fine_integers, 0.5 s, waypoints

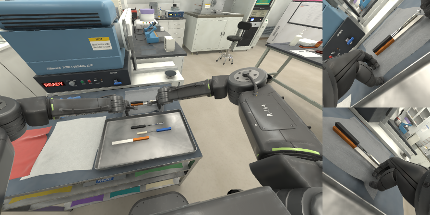R 608 -94 14, 5 0 -100, 100 0 5, 14, tips 13 26 105, 18 52 105, 3 52 105, -11 52 103, -23 54 92. L 596 100 13, 6 0 -100, -100 1 -6, 29, tips 12 -18 104, 17 -58 105, 3 -60 105, -11 -61 102, -23 -62 92. Base. Camera 130 -15 507, 68 -13 -72, -19 -98 0
60821,-9389,1363,22009,21959,559,1412,1279,2568,10475,1774,5240,10539,322,5240,10493,-1061,5242,10257,-2314,5394,9208,59600,10017,1297,-21859,21988,-606,2870,1201,-1800,10393,1746,-5837,10476,341,-6024,10487,-1068,-6066,10211,-2276,-6207,9207,0,0,0

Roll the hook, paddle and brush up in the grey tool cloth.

60851,-9367,1129,22001,21971,524,1711,1254,2294,10500,1775,5277,10561,320,5281,10477,-1059,5249,10255,-2308,5401,9206,60234,10053,752,-21822,21942,-656,0,1548,-4793,9507,1660,-4196,9987,341,-4966,10181,-1068,-5058,10215,-2277,-5235,9211,9,1,0
